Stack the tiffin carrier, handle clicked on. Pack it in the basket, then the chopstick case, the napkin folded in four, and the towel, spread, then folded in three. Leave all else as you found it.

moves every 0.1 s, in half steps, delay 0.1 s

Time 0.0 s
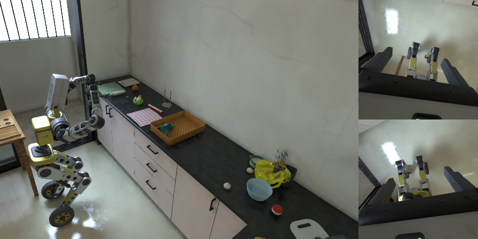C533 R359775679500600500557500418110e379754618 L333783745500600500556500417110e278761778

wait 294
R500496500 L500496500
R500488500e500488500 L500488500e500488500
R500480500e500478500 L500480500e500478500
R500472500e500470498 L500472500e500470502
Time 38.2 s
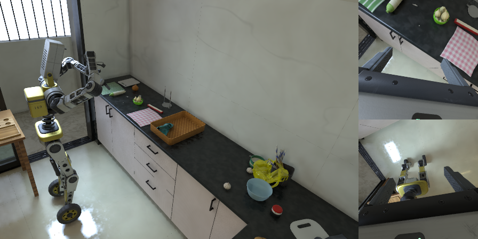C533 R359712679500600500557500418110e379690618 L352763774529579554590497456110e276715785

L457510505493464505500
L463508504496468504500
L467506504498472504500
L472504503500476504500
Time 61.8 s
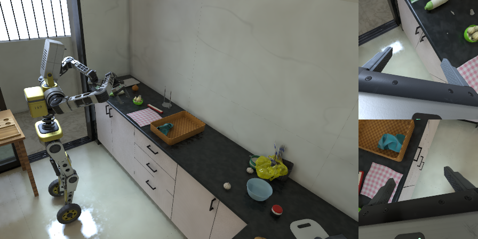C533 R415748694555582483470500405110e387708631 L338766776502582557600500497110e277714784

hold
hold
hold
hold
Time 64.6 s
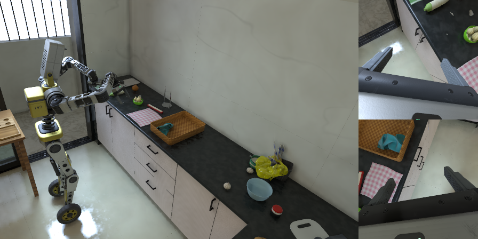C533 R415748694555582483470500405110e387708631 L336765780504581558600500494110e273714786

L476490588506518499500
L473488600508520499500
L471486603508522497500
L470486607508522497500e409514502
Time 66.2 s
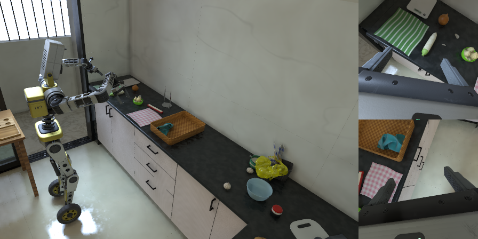C533 R415748694555582483470500405110e387708631 L320757840534571562588500452110e232723786

hold
hold
B503500496
B511500487
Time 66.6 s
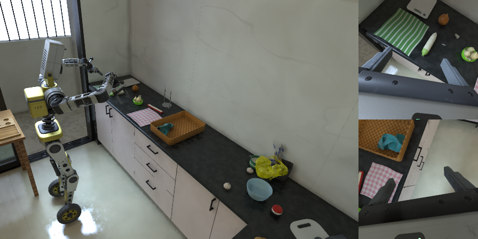C533 R415748694555582483470500405110e387708631 L320757840534571562588500452110e232723786

B522499474
R506504501 L508502501 B533499460
R506504499 B542498449
L506502501500500500500 B549498440
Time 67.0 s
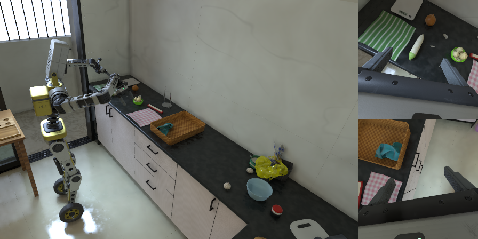C533 R427748686553582478461500408110e392708627 L346757841539571559583500444110e249723794

R502500498 B555497433
L502500498 B559496428
R502502498 B561495425
L502498498 B561496425
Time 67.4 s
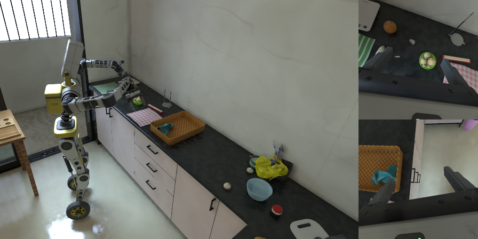C533 R450748666547582467443500418110e403708616 L403758834551571549570500428110e296723808

B559496428
B555496433
B549497441
B541498450
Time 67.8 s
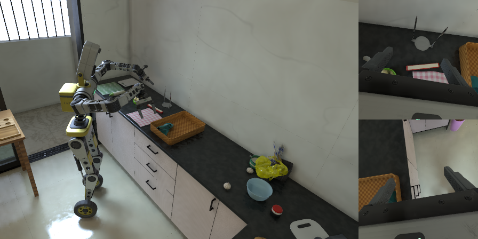C533 R469748640539582458427500432110e413708601 L460758814560571537553500415110e351723811

L496498502 B531499461
B521499473
R498496502 L494498501 B511500486
R498496504 L494498503
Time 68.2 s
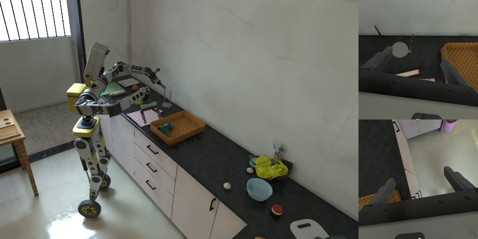C533 R476748625534582454420500440110e416708591 L485758800563571531543500410110e381723808

R497498506
hold
hold
hold
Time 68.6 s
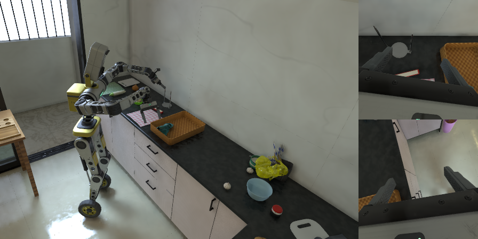C533 R476748626534582454420500440110e417708592 L485757801564571531543500410110e382723808

hold
hold
hold
hold
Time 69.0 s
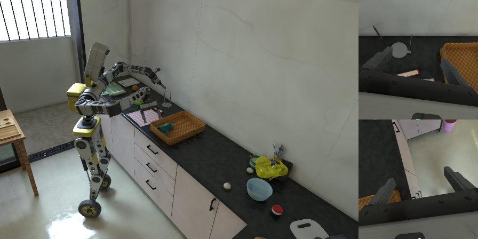C533 R476748626534582454420500440110e417708592 L485757801564571531543500410110e382723808

hold
hold
hold
hold
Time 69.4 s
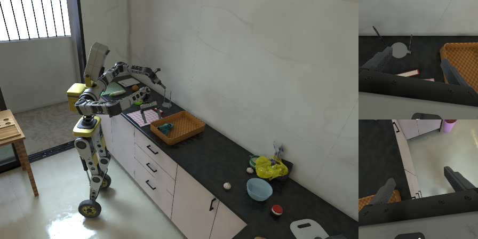C533 R476748626534582454420500440110e417708592 L485757801564571531543500410110e382723808

hold
hold
hold
hold
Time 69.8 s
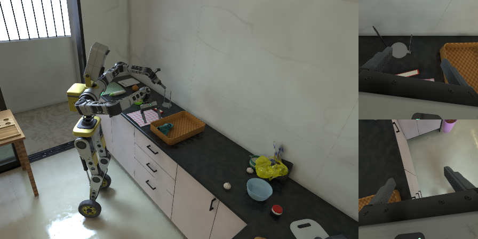C533 R476748626534582454420500440110e417708591 L485757800564571531543500410110e382723808

hold
hold
hold
hold
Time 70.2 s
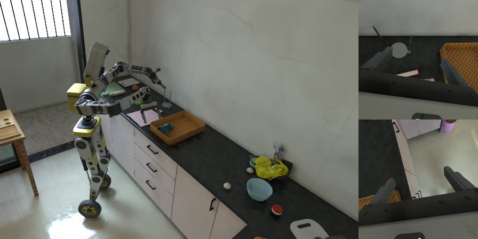C533 R476748626534582454420500440110e417708591 L485757800564571531543500410110e382723808

hold
hold
hold
hold
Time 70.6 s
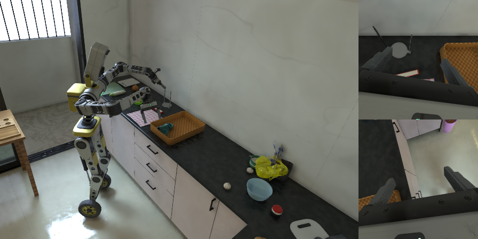C533 R476748626534582454420500440110e417708591 L485757800564571531543500410110e382723808

hold
hold
hold
hold
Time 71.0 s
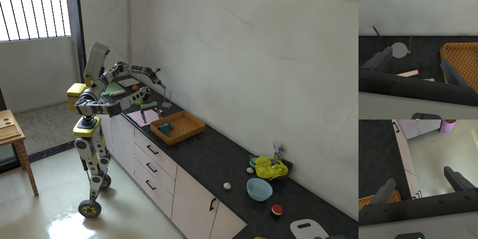C533 R476748626534582454420500440110e417708591 L485757801564571531543500410110e382723808

hold
hold
hold
hold
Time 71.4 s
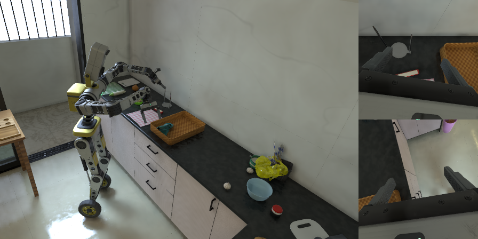C533 R476748626534582454420500440110e417708591 L485757801564571531543500410110e382723808

hold
hold
hold
hold
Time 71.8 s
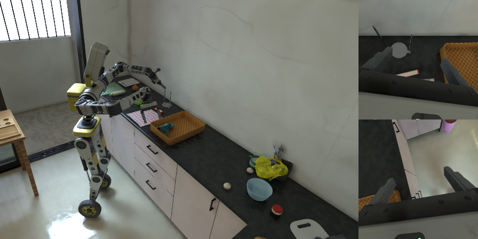C533 R476748626534582454420500440110e417708591 L485757801564571531543500410110e382723808

hold
hold
hold
hold
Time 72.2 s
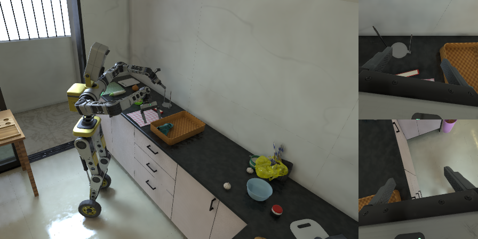C533 R476748626534582454420500440110e417708591 L485757801564571531543500410110e382723808

hold
hold
hold
hold
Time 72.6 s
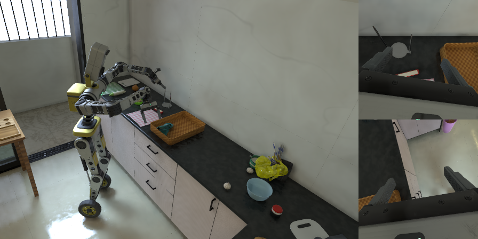C533 R476748626534582454420500440110e417708591 L485757800564571531543500410110e382723808

hold
hold
hold
hold
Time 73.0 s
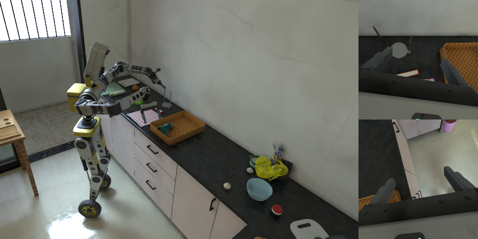C533 R476748626534582454420500440110e417708591 L485757800564571531543500410110e382723808

hold
hold
hold
hold
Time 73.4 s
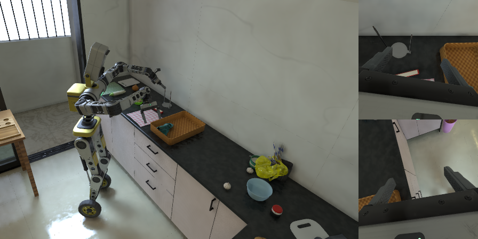C533 R476748626534582454420500440110e417708591 L485757800564571531543500410110e382723808

hold
hold
hold
hold
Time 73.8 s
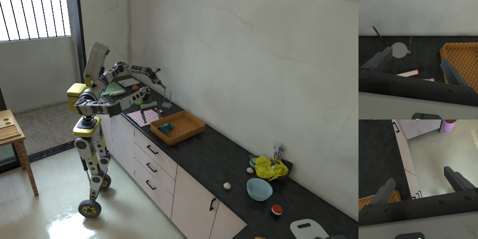C533 R476748626534582454420500440110e417708591 L485757800564571531543500410110e382723808

hold
hold
hold
hold
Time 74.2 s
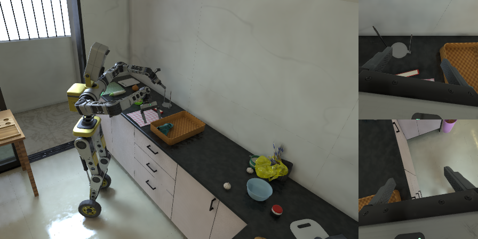C533 R476748626534582454420500440110e417708591 L485757800564571531543500410110e382723808

hold
hold
hold
hold
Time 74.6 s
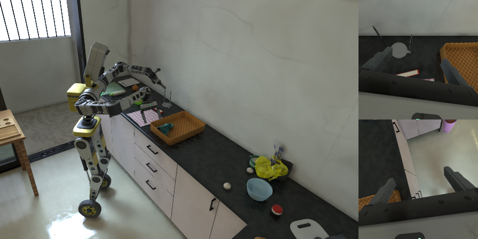C533 R476748626534582454420500440110e417708591 L485757800564571531543500410110e382723808

hold
hold
hold
hold
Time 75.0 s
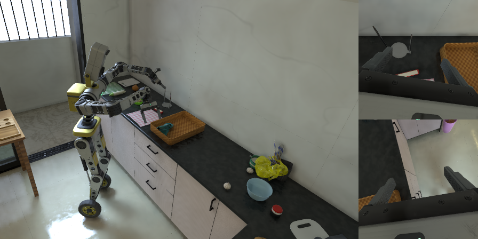C533 R476748626534582454420500440110e417708591 L485757801564571531543500410110e382723808

hold
hold
hold
hold
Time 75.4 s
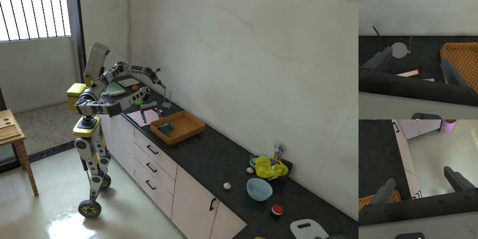C533 R476748626534582454420500440110e417708591 L485757800564571531543500410110e382723808

hold
hold
hold
hold
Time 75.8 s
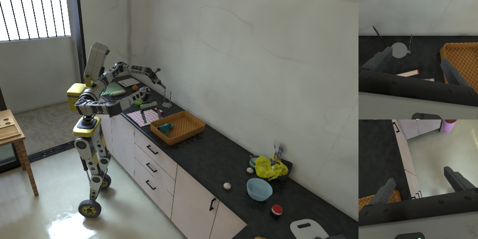C533 R476748626534582454420500440110e417708591 L485757800564571531543500410110e382723808

hold
hold
hold
hold
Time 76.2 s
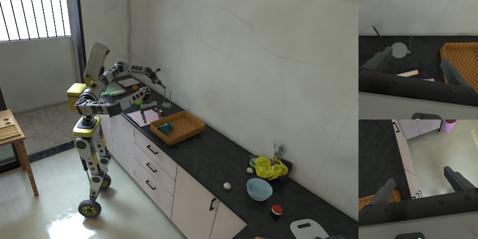C533 R476748626534582454420500440110e417708591 L485757800564571531543500410110e382723808

hold
hold
hold
hold
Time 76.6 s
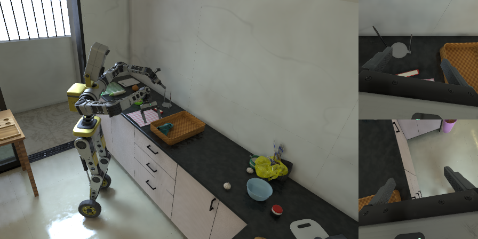C533 R476748626534582454420500440110e417708591 L485757800564571531543500410110e382723808

hold
hold
hold
hold
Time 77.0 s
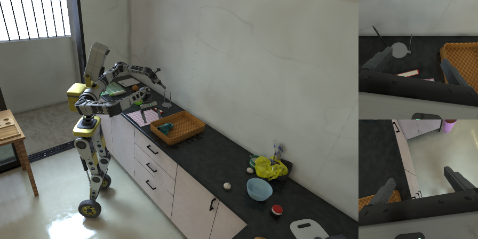C533 R476748626534582454420500440110e417708591 L485757800564571531543500410110e382723808

hold
hold
hold
hold
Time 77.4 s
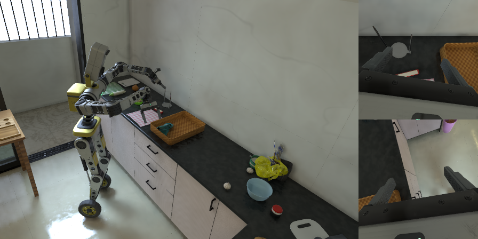C533 R476748626534582454420500440110e417708591 L485757800564571531543500410110e382723808

hold
hold
hold
hold
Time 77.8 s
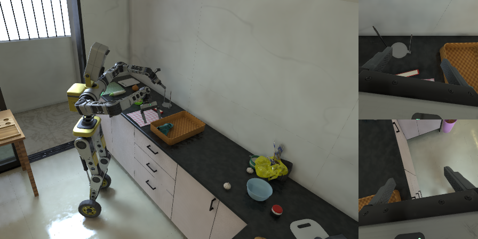C533 R476748626534582454420500440110e417708591 L485757800564571531543500410110e382723808

hold
hold
hold
hold
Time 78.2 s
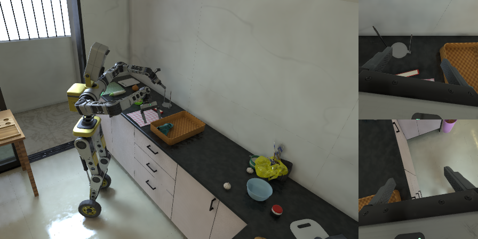C533 R476748626534582454420500440110e417708591 L485757800564571531543500410110e382723808

hold
hold
hold
hold
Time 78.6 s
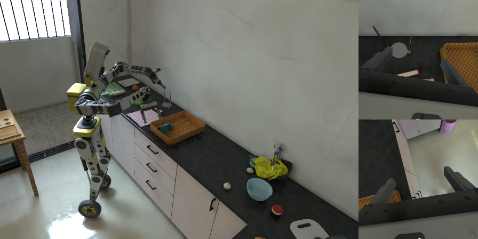C533 R476748626534582454420500440110e417708591 L485757800564571531543500410110e382723808

hold
hold
hold
hold
